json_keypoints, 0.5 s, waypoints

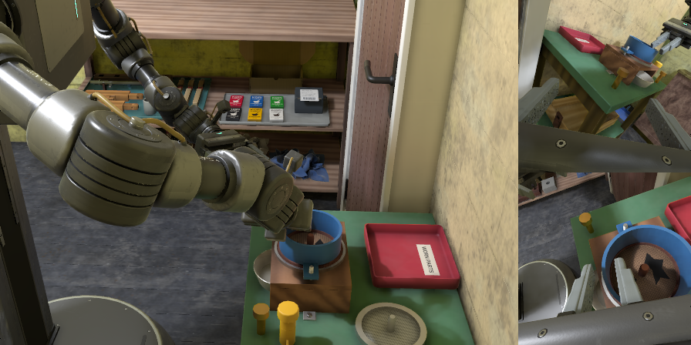R 529 -162 129, 8 72 -69, 99 -12 0, 27. L 444 145 61, 67 -74 -9, -71 -67 22, 110. Camera 525 -1077 793, -3 85 -52, 100 4 0
{"right": {"points": [519.1, -248.6, 211.9, 506.0, -159.5, 129.2, 552.4, -165.1, 129.0]}, "left": {"points": [364.0, 234.0, 72.0, 397.6, 101.8, 75.1, 490.2, 188.5, 46.6]}}

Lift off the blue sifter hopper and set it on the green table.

{"right": {"points": [519.4, -242.4, 194.7, 506.6, -153.3, 111.9, 553.0, -159.1, 111.8]}, "left": {"points": [363.9, 234.2, 72.1, 397.5, 102.0, 75.2, 490.0, 188.7, 46.8]}}
